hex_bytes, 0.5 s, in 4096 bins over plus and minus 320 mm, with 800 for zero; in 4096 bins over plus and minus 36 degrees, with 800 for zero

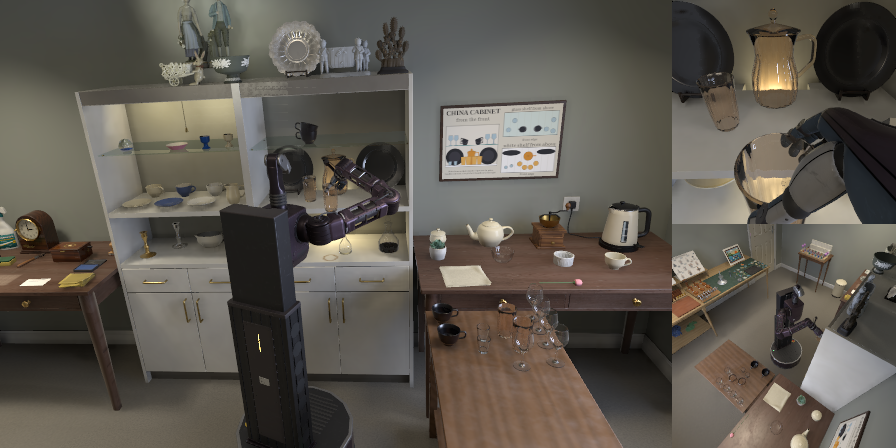R -61 589 2076, -58 77 28, 43 0 90, 66, tips 12 -1 105, 17 79 106, 3 77 106, -11 73 102, -23 75 92. Base. Camera 1790, -2 35 94, 100 6 0

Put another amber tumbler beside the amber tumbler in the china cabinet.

96BA7E9527FB7FD7DE5DE800800800800800800800800800800800800800800800800800800
